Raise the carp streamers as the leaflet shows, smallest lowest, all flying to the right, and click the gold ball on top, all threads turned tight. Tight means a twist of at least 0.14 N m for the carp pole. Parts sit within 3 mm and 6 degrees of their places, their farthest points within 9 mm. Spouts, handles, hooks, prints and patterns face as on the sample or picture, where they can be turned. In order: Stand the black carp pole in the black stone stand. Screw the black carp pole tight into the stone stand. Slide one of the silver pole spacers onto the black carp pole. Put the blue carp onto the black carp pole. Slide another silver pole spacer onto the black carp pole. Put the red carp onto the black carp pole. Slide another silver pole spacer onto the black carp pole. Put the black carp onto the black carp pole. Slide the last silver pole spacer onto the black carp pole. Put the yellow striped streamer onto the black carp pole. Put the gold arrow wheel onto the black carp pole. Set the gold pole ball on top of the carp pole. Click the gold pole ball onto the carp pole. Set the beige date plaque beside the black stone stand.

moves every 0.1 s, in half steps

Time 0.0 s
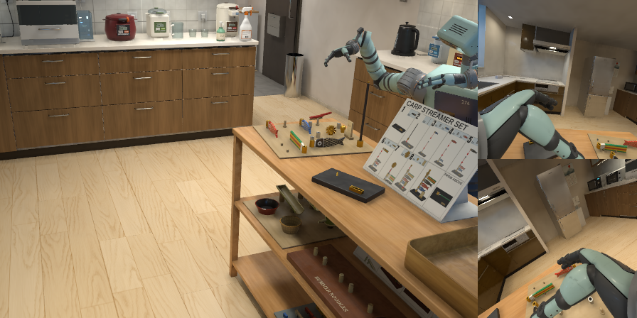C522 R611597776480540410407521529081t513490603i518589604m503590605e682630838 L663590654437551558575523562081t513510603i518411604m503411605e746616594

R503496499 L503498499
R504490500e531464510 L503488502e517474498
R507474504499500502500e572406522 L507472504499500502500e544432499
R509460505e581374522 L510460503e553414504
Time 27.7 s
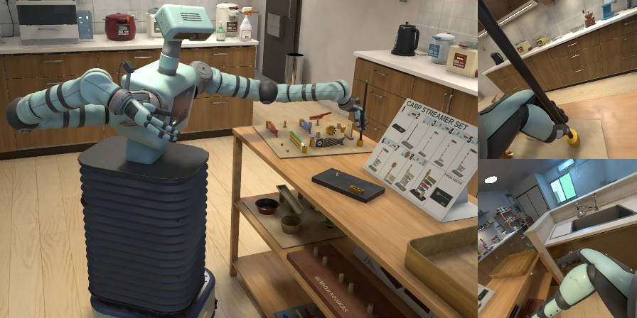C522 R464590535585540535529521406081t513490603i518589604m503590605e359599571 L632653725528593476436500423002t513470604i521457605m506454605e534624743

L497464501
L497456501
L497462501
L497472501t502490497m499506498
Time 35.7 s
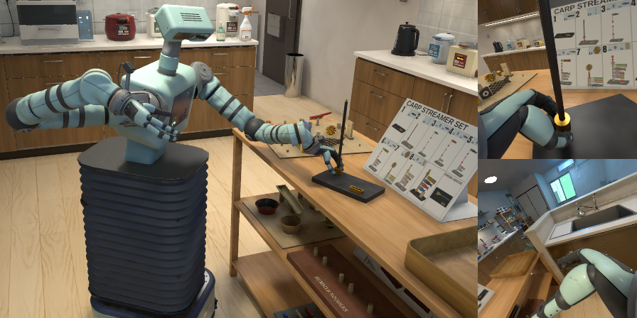C522 R464590534585540535529521407081t513490603i518589604m503590605e359599571 L593666644547581464439500421030t513482604i520440605m505440605e523651703

Li500505500m500505500
Lt500497500i500505500m500505500
Lt500501500i500501500m500501500
Lt500493499i500503499m500503499
Lt501486497i499506498m500506497
Lt502483495i499508497m499508496
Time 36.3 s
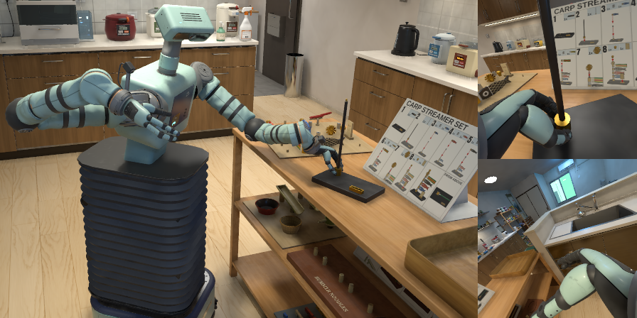C522 R464590534585540535529521407081t513490603i518589604m503590605e359599571 L593666644547581464439500421020t513478604i520445605m506445605e523651703

L501496503500516500500
L504496505500546500500t502483495i499510497m499509497
L505496507498574499500e530478606
L508498507499596502500i499509498e532458623
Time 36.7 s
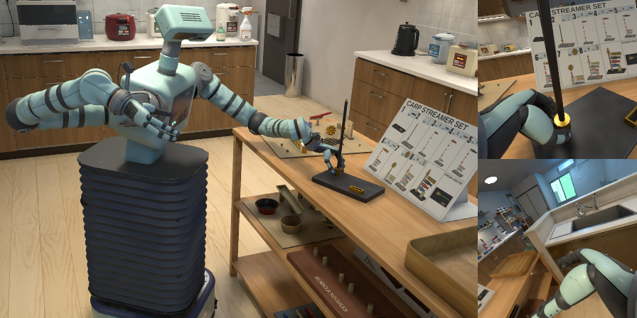C522 R464590534585539535529521407081t513490603i518589604m503590605e359599571 L594666644534581451417501444019t513478604i520446605m505446605e526649717

L507500504501608503500e528446610
L505500503499612502500e527438579
L506500501499608502500
L509498500497598501500
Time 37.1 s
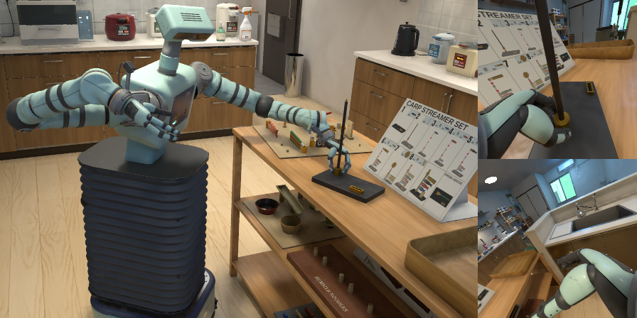C522 R464590535585540535529521406081t513490603i518589604m503590605e359599570 L594666644481581445405498530019t514477604i520445605m505445605e533636733

L509496500497590501500
L508496498497580501500
L505494496496568500500t499487497i499508498m500506498
L498494499497540498500t500495499i500502500m500502500
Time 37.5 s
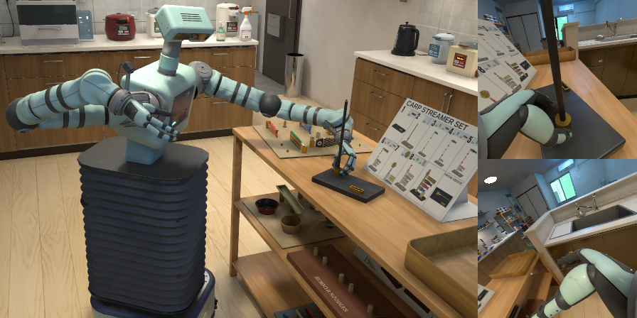C522 R464590534585540535529521406081t513490603i518589604m503590605e359599571 L595666644455580461434500575020t514478605i520446605m505447605e537630716

L496496503498508499500t500499500i500499500m500499500
L497496505502472501500t501500500i500498500m500498500
L495496509503442499500t500501500i500497500m500497500
L491498509501426498500t500501499i500497500m500497500
